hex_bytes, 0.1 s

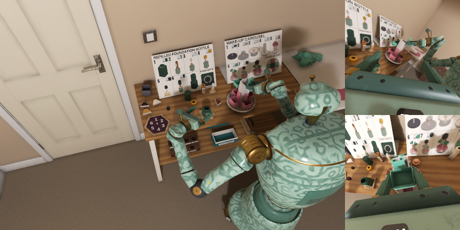R 419 1103 1016, -36 62 70, 89 0 46, 56. L 109 1076 813, 70 7 71, 69 -31 -65, 110. Base. Camera 1338, -4 80 59, 100 5 0

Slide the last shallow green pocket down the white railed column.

7EB80281880080080095B800800800800800800000800800800
